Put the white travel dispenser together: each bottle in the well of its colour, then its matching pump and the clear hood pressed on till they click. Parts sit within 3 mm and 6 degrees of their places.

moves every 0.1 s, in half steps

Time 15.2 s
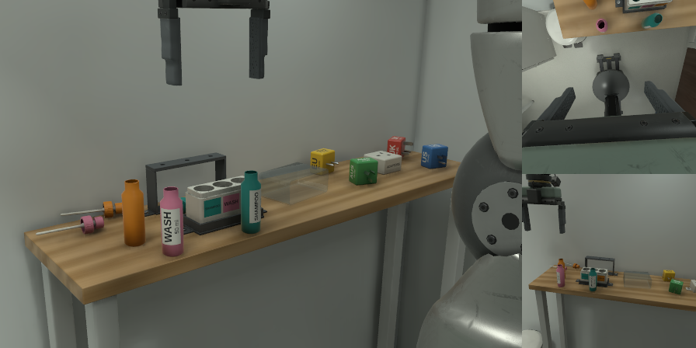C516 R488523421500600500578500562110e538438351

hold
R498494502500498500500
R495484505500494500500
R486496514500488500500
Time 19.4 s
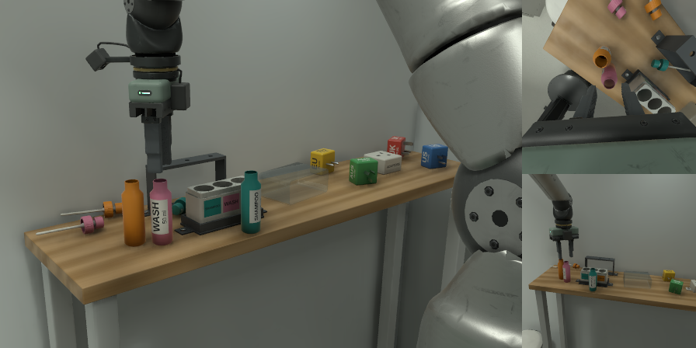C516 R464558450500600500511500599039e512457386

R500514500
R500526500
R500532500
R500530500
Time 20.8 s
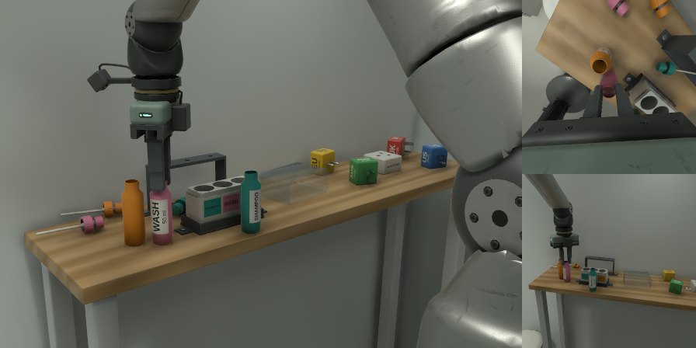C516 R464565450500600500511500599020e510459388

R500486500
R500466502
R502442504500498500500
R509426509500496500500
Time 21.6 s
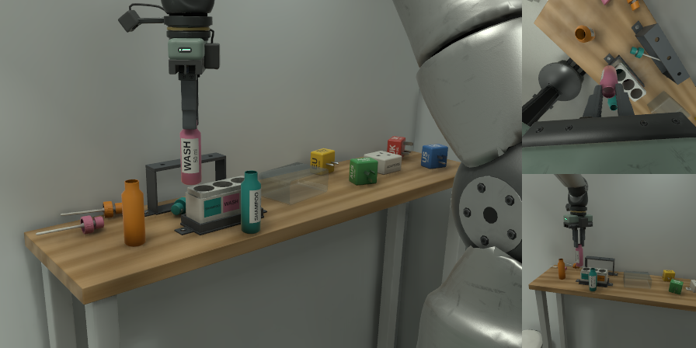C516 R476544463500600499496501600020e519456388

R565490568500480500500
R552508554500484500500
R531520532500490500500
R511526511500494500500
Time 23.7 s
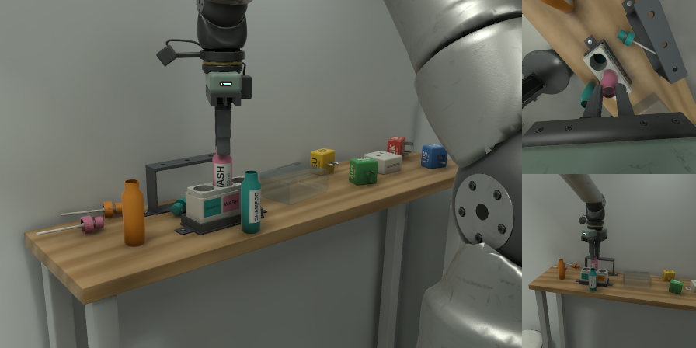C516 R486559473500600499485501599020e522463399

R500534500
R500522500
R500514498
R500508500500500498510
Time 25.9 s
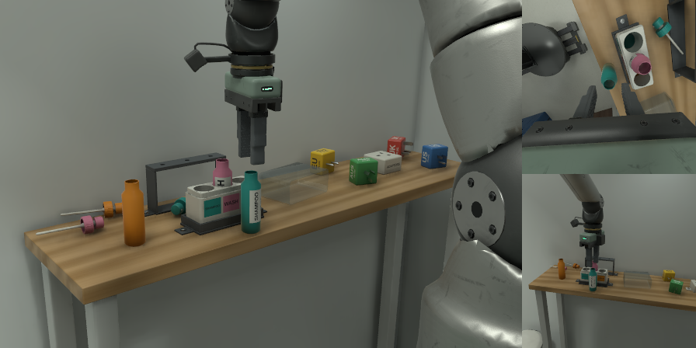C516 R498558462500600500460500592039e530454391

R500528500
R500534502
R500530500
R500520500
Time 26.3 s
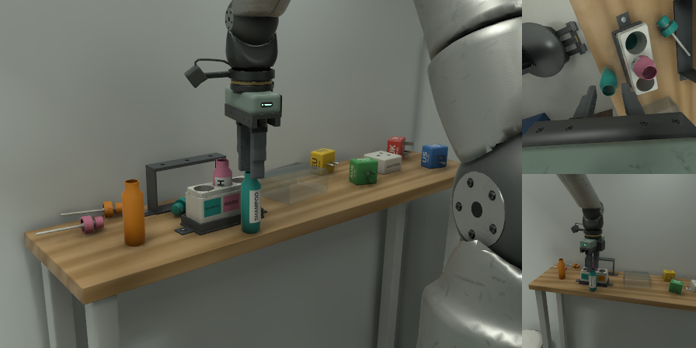C516 R498564462500600500460500592039e529456393

R500510500
hold
hold
R500500500500500500477
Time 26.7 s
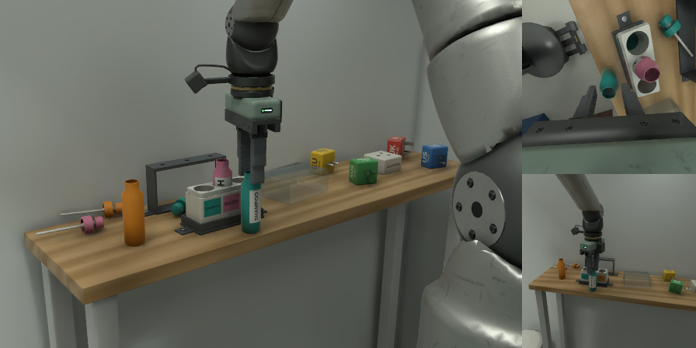C516 R498566462500600500460500592039e529456394

hold
hold
hold
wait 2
R500482498500498500500
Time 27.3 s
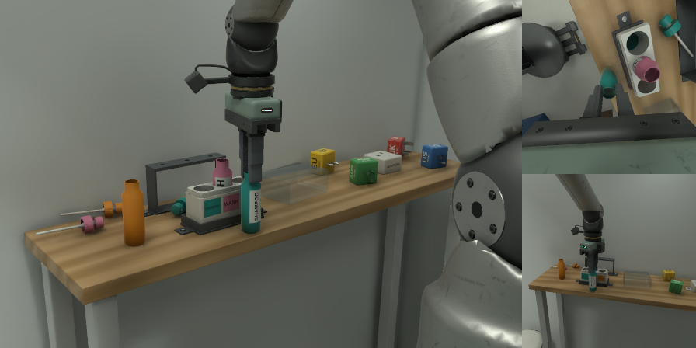C516 R498566462500600500460500592020e529456394

R499462492500496500500
R493442471500490500500
R483430458500484500500
R458428477500480500500
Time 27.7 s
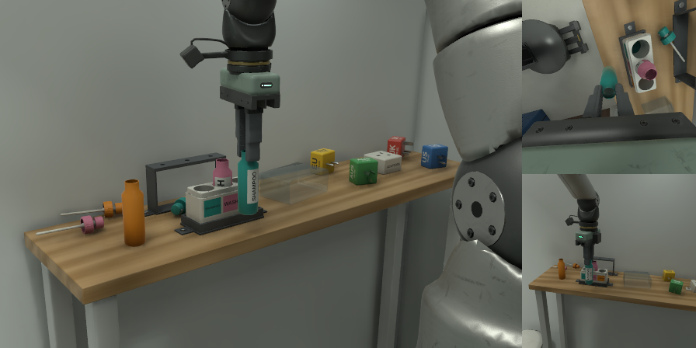C516 R496554457500600501453499588020e531451386

R436440513498478500500
R426462546498478500500
R433484559500482500500e458540547
R454506545500488500500e468534536
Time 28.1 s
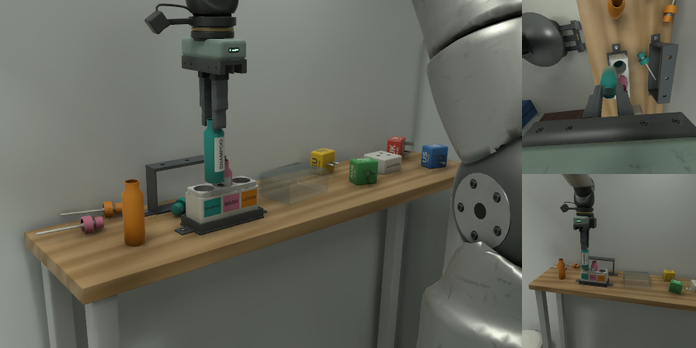C516 R481545464500600500440500580020e525455391

R477520522502494500500
R495516509502498500500
hold
R500500500
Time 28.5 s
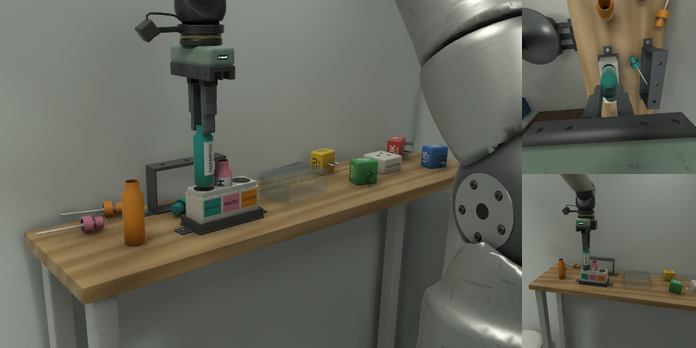C516 R478548467500600500438500578020e523458394

hold
hold
hold
R498504500
R498506500
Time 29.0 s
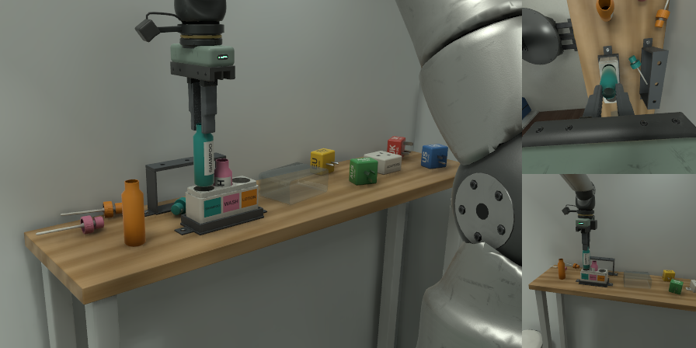C516 R478548467500600500438500578020e523458394

R498510500
R500512500
R500514500
R500514500
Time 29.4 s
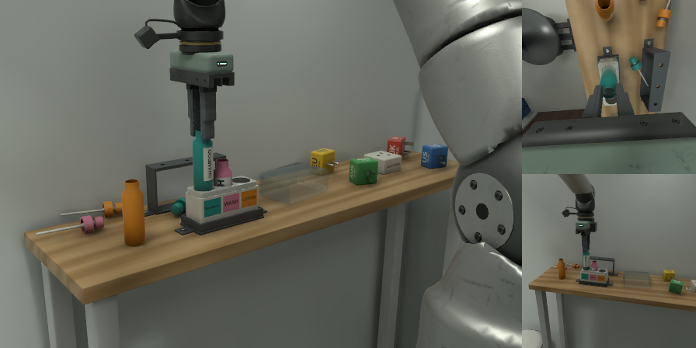C516 R478550467500600500438500578020e522459395

hold
R500504500
hold
hold
R500518500
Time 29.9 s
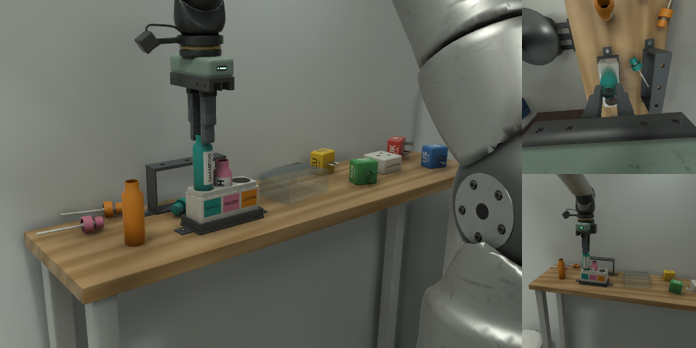C516 R478552467500600500438500578020e522459395

R502536500500500502500
R502544500
R500542500
R500534500
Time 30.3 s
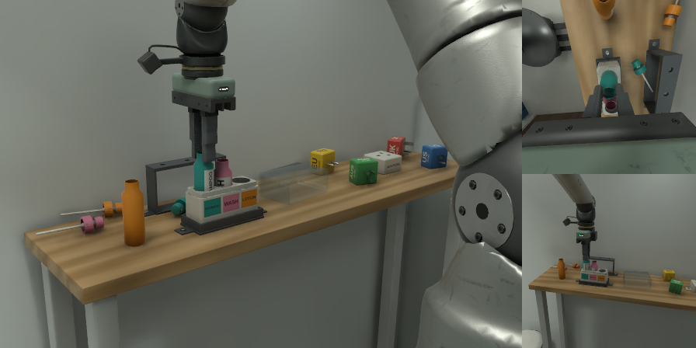C516 R478559467499600500438500579020e521462398

R500524500
R500512500
R500506500500500500510
R500502500500500500508
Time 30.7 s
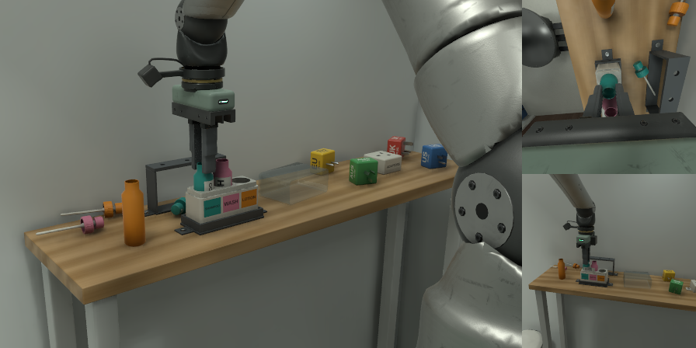C516 R478564467499600500438500578025e521463399

hold
hold
hold
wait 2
R500484500
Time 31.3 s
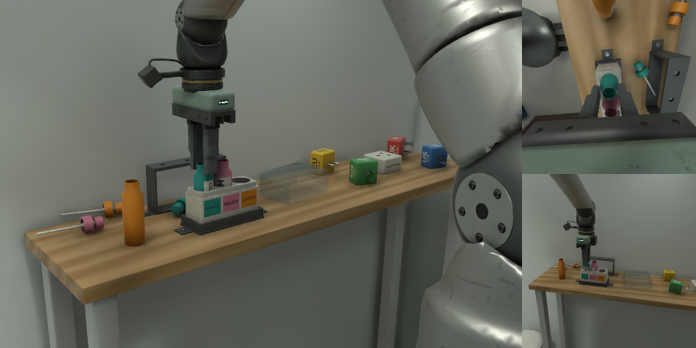C516 R478564467499600500438500578028e521463399

R496466498500498500500
R476452483500490500500
R452450464500484500511
R426464445500478500500
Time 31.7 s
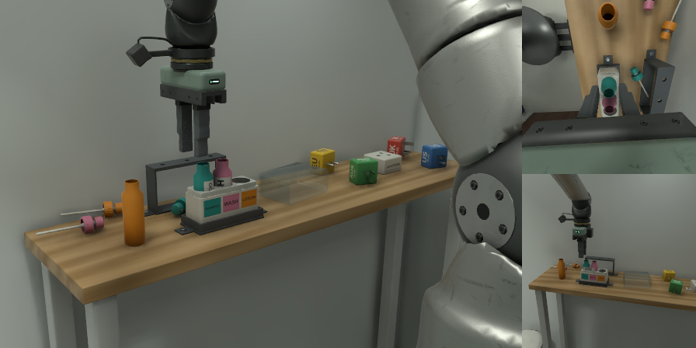C516 R473555463499600500433499574039e521460395

R413482433500474498500
R417502436500476498500
R432516448500482500500
R459528471500488500500
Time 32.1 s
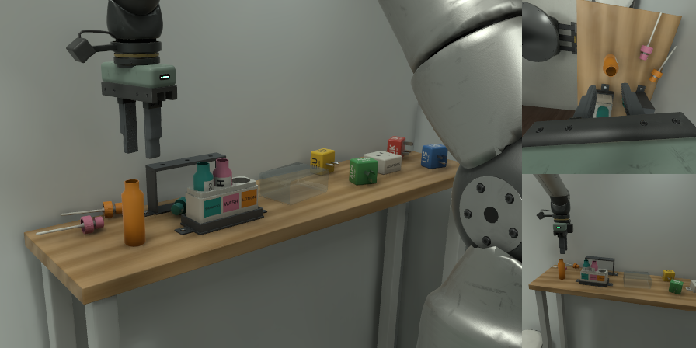C516 R456554450500600500421500562039e514459391

R483530488500494500500
R496518498
hold
hold
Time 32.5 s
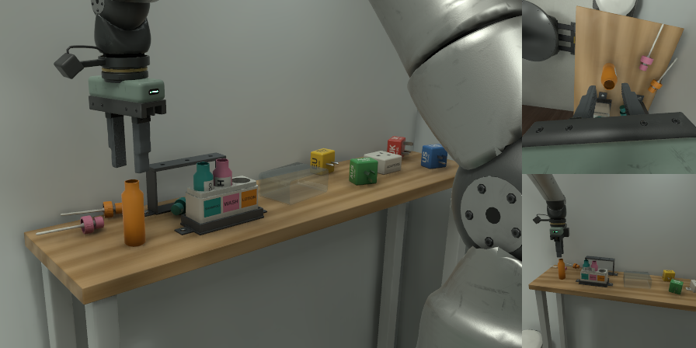C516 R453558449500600500420500560039e512461392

hold
R502514502
R502528502
R500534502500498500500
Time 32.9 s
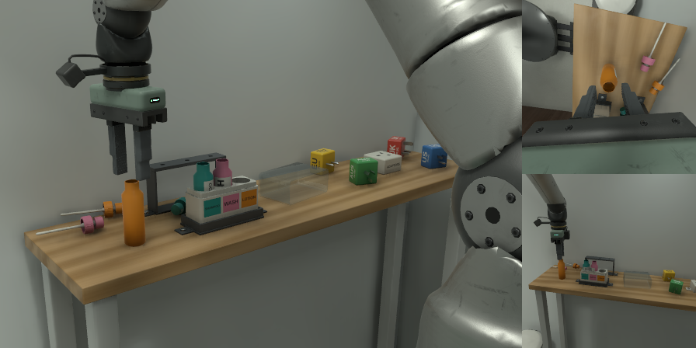C516 R454562449500600500420500560039e512462393

R500530500
R500520500
R500508500
R500502500
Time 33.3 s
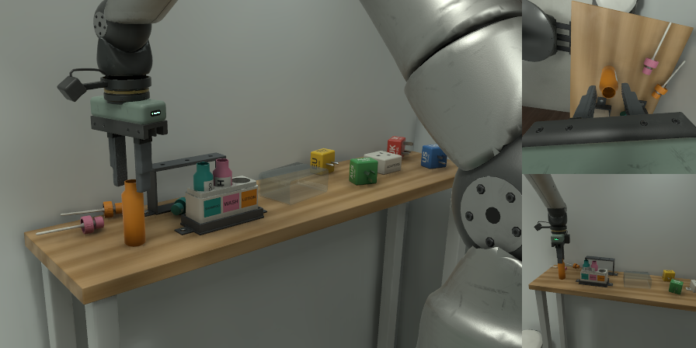C516 R454565449500600500419500559039e511463394

R500502500500500500477
hold
hold
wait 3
R502484500
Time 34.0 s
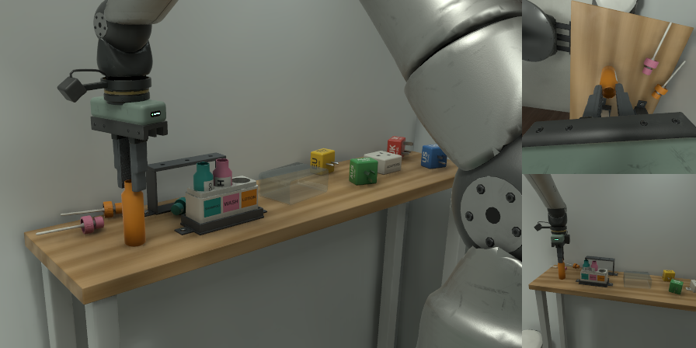C516 R454566449500600500419500559020e511463394

R504462498
R514432498
R527408497
R540394499
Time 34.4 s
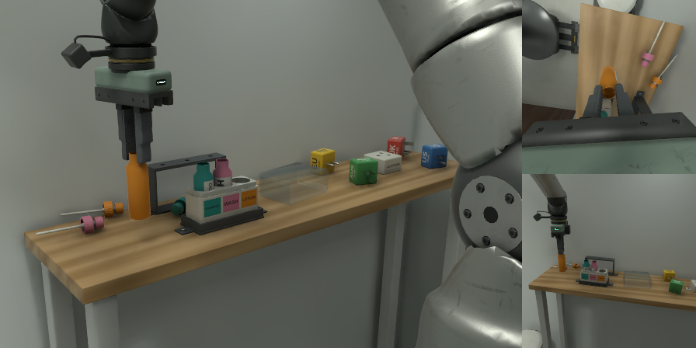C516 R457552449500600501419500559020e516457389

R548392504
R555394509
R561398515
R568404524
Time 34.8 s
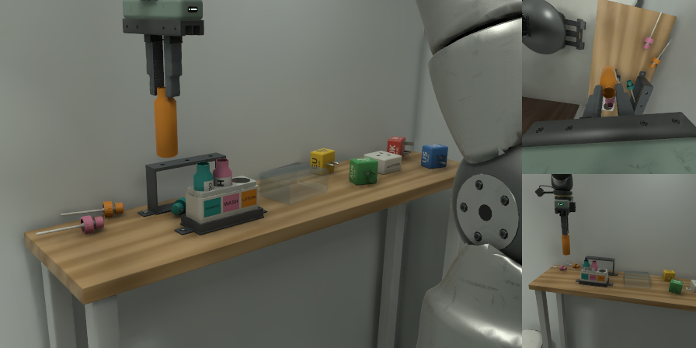C516 R469528450500600501419499559020e525450382

R576416535
R581442550
R581472566
R566518576500500500500
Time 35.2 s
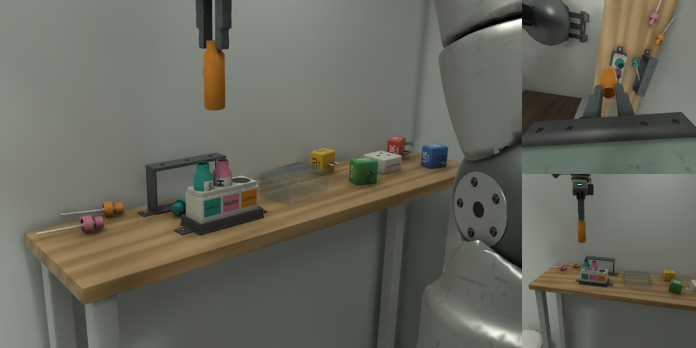C516 R484515459500600500419500559020e531449383

R549556578
R528586572
R511600560
R500602538
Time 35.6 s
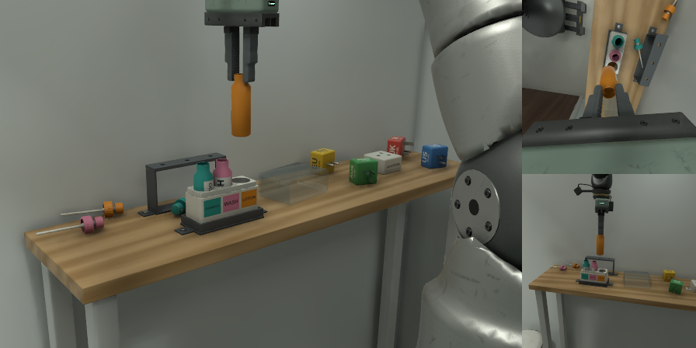C516 R493532476500600500419500559020e531457396

R498592518
R499566506
R500540502
R500518500
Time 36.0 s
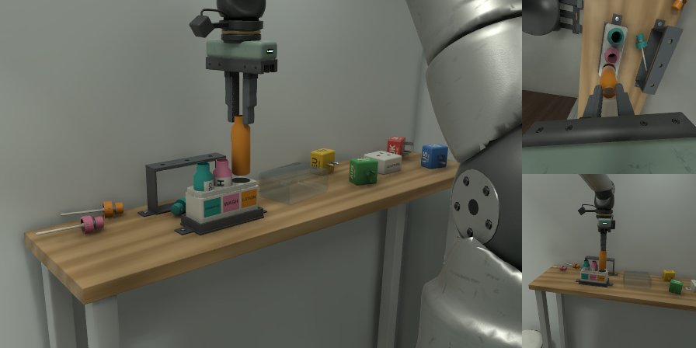C516 R493547479500600500419500559020e530461401

hold
hold
hold
R498504500
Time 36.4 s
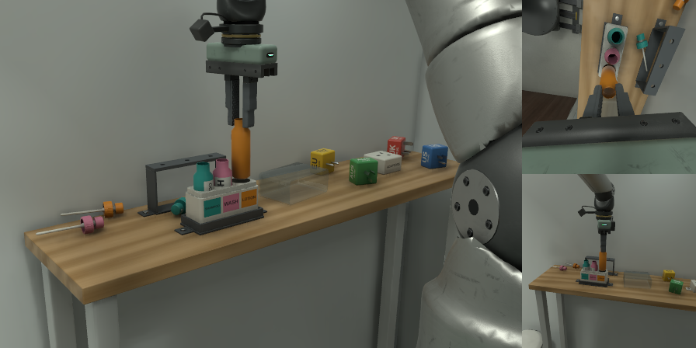C516 R493548479500600500419499559020e530461401

R498506500
R498510500
R500512500
R500514500
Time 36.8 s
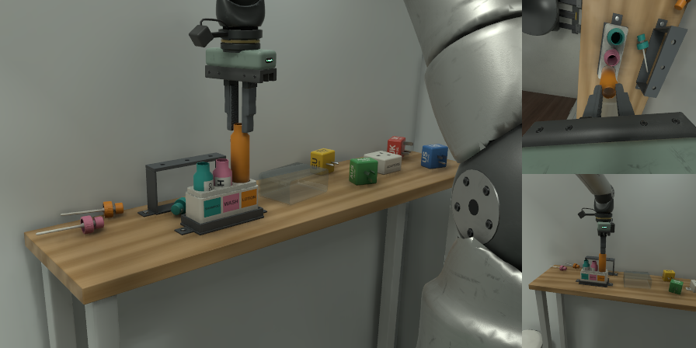C516 R493550479500600500419500559020e530462401

R500514500
hold
R500502500
hold
hold
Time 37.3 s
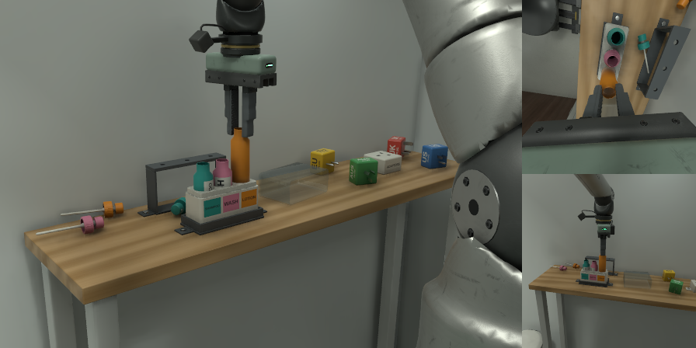C516 R493552479500600500419500559020e530462402

R500518500
R500536500500500502500
R500546500e491512509
R502542500
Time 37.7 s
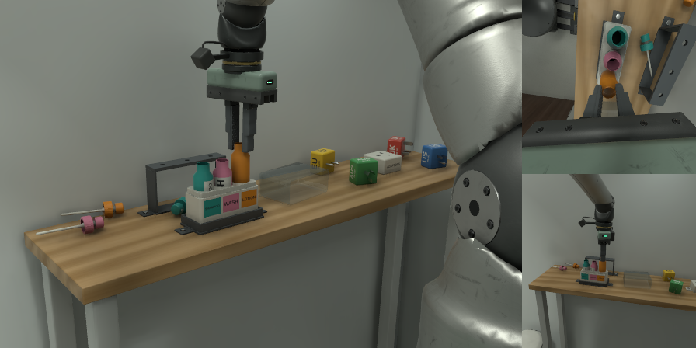C516 R493559479499600500419499559020e529464403

R500534500
R502524500
R500514500
R500506500500500500510
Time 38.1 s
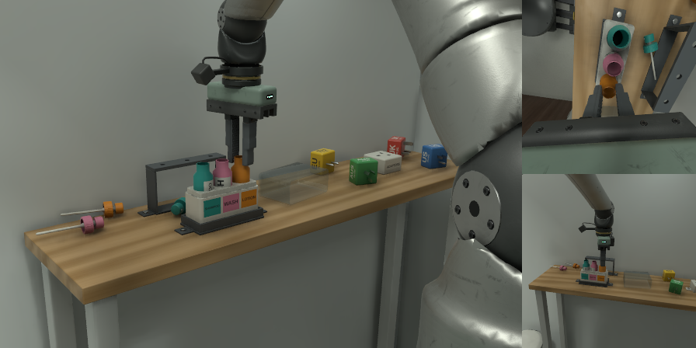C516 R493564479499600500419499559020e528466405

R500502500500500500508
hold
hold
hold
hold
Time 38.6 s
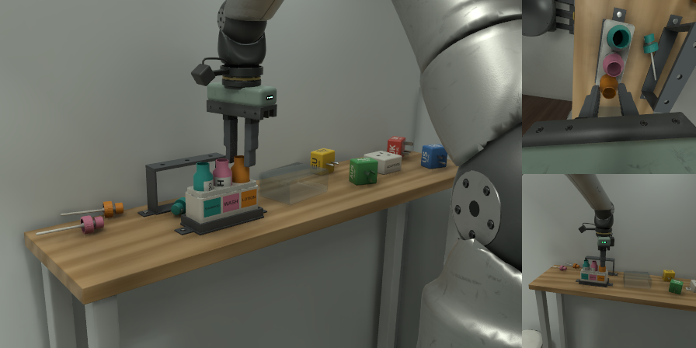C516 R493564479499600500419499559028e528466405

R500484500502500498500
R496464500506498497500
R477446493517494492500
R453442486528490485500
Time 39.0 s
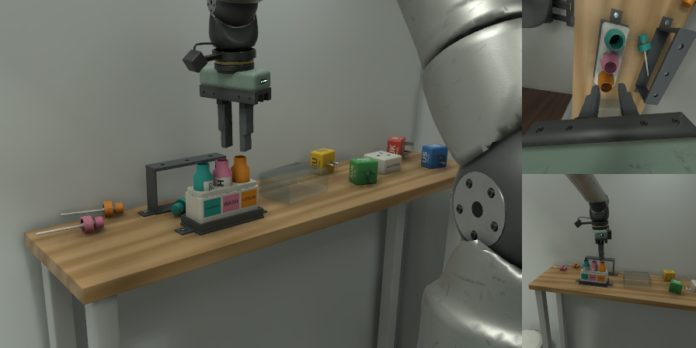C516 R490555478503599510417497556028e527462400

R428458475537486478500
R417484472541486475500
R415512470541486475500
R421534469539486474500
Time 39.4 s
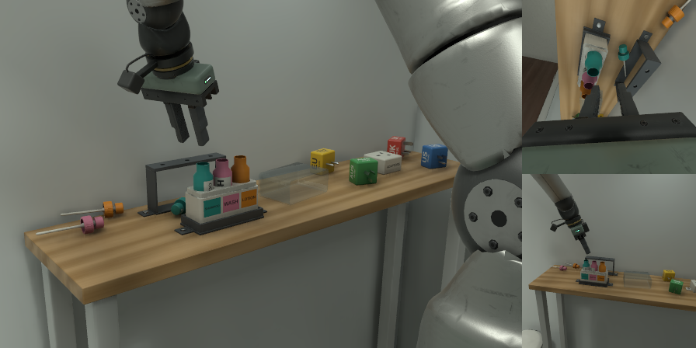C516 R472554472518590539411498546028e512458387

R431558472539486472500
R444574479537488472500
R463582492533490476500
R482578502527492479500
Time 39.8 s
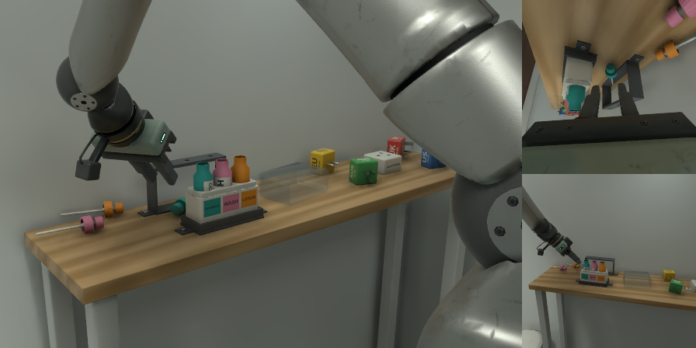C516 R462570468530572563408505539028e491467379

R497558510520496486500
R503534512511498493500
R505514511504498496500
R502504504
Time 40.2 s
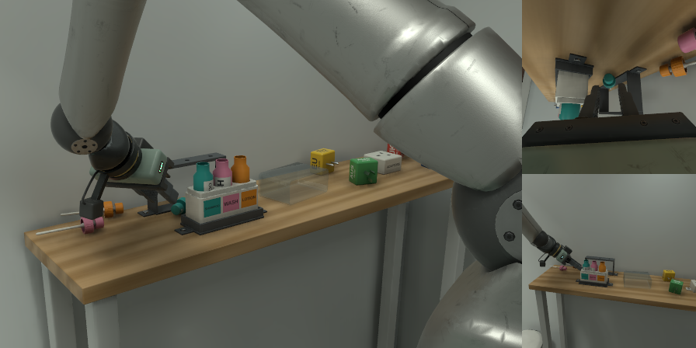C516 R462576471532565568407507537028e482475378

hold
hold
R508516515
R516530532
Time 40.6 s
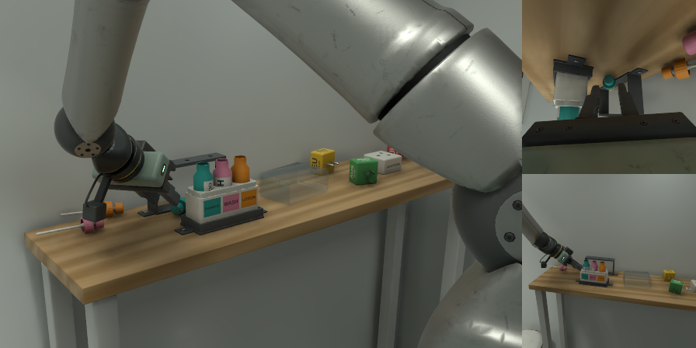C516 R463579473532565568407507537028e481476379

R519536541
R518534534
R512522521
R505510511
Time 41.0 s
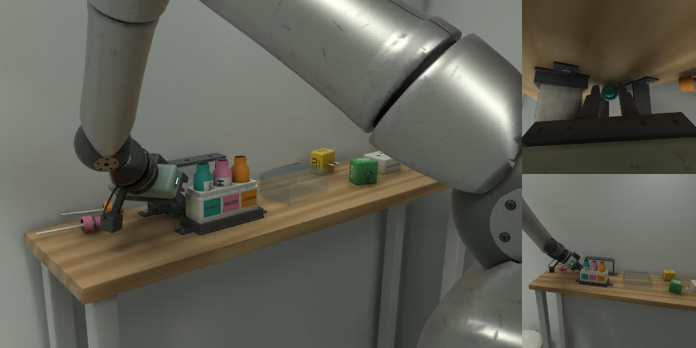C516 R466585479532565568407507537028e480482384

hold
hold
R500500498500500500482
hold
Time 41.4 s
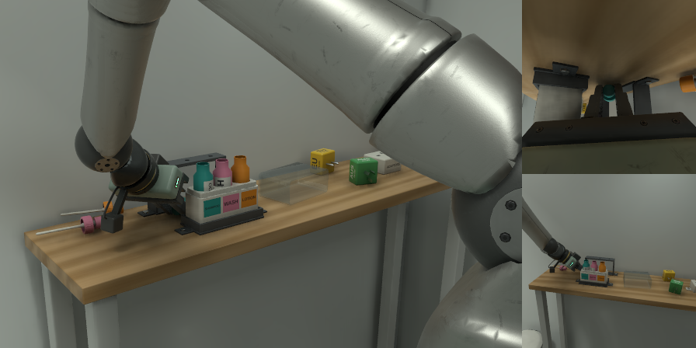C516 R466585479532565568407507537017e480482384

hold
hold
R500500500500500500493
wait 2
R500494500500506500500
R500488500500514500500
R502482500500526500500
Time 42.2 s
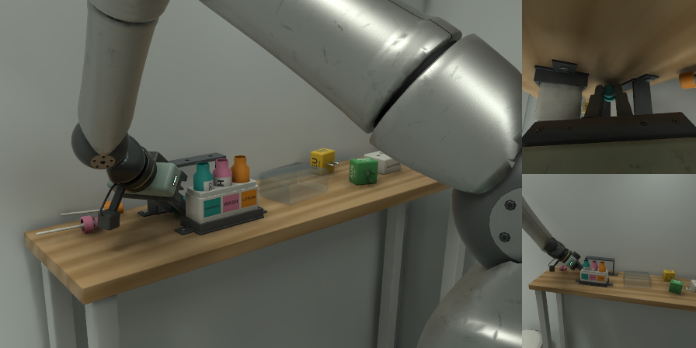C516 R466584479535565567409507540017e480482385

R502476498500534500500
R502472496500538500500
R502472496500536500500
R502474498504526504500
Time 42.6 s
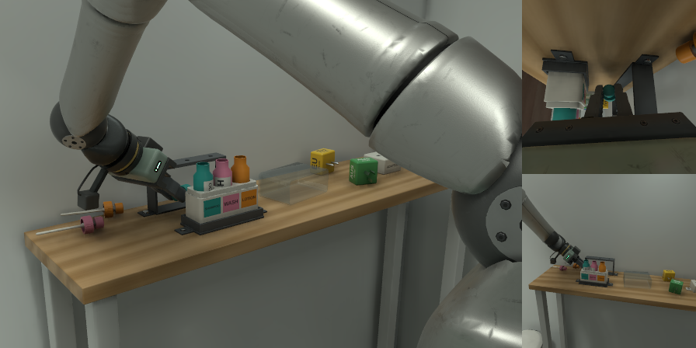C516 R467578478552565555424507564017e481486388

R502470500509518513500
R502454498517522526500
R504440498526532539500
R504432496531540548500
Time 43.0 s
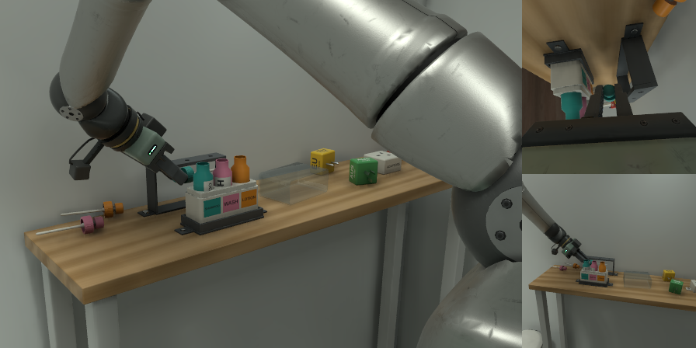C516 R467568478549568554438484577017e484479386

R506432497532544552500
R506436497530548554500
R508438497528550554500
R508440497526550553500
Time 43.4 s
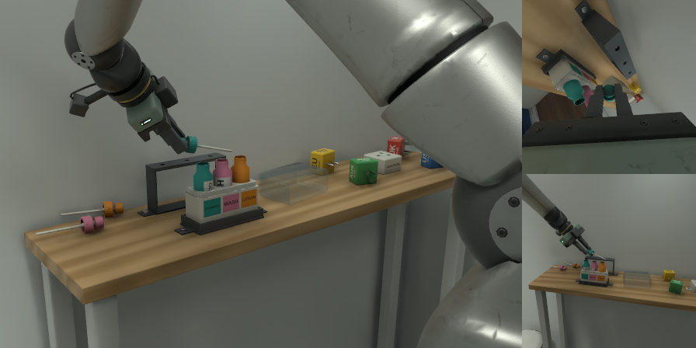C516 R469554477540574554482448584017e490468379

R509442493526550555500
R511446495524552555500
R513448493522554555500
R513452493520554557500
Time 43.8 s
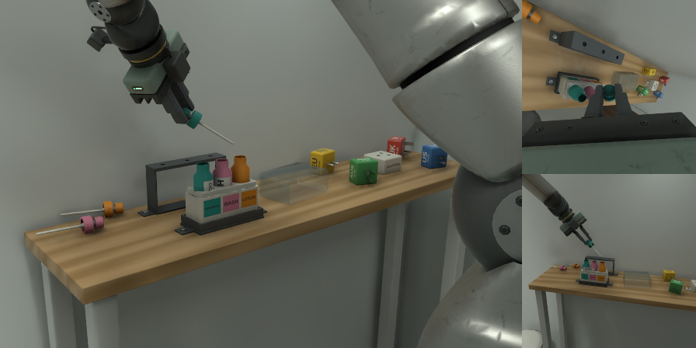C516 R471542476529578555538438569017e497459373

R515454492518554556500
R519458494514556556500
R519464492512556556500
R519474490510556555500
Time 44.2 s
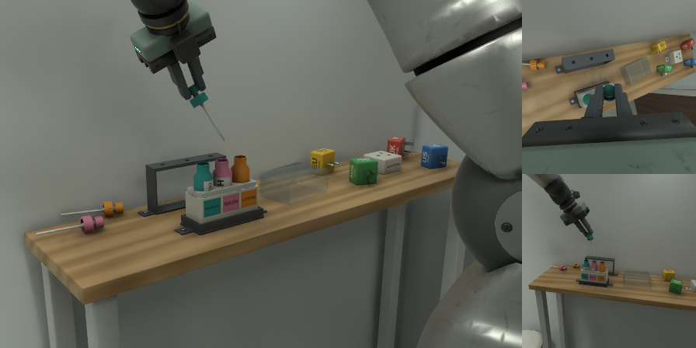C516 R475532474517582554584459536017e504452368

R521488488508556553500
R519506492504554549500
R513520493503546543500
R506522497503530529500
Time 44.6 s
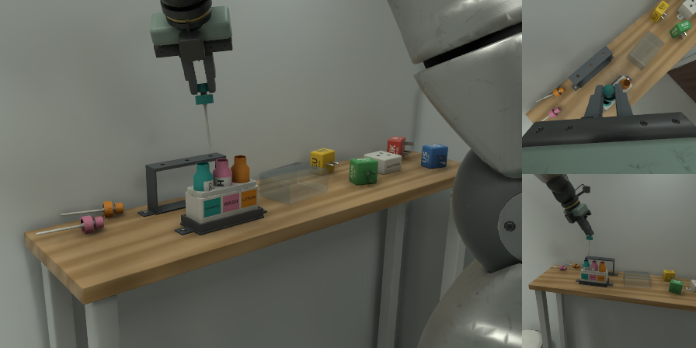C516 R479533473508585553600493497017e508449365

R502520498502516516500
R500512500499508506500
hold
R500500500500500500500
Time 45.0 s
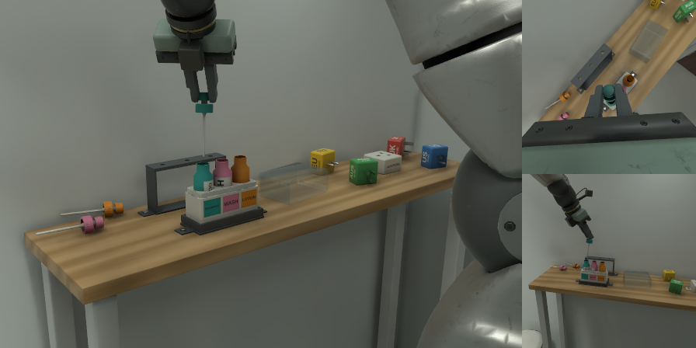C516 R479536472506585553599500488017e508449365

R500500500
hold
R498502500
R498518496502500500500
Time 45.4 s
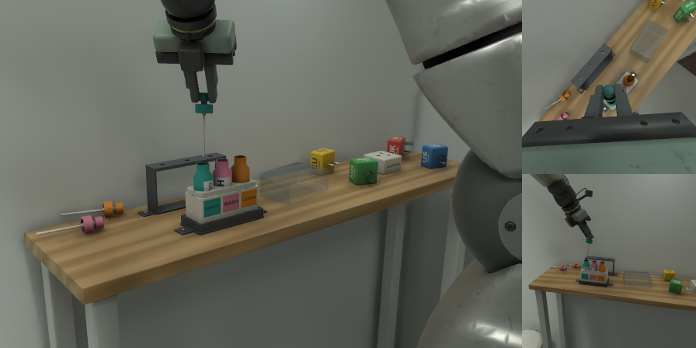C516 R479536472506585553599501489017e508449365

R499536492504500500500
R497550492
R499558492
R499556492
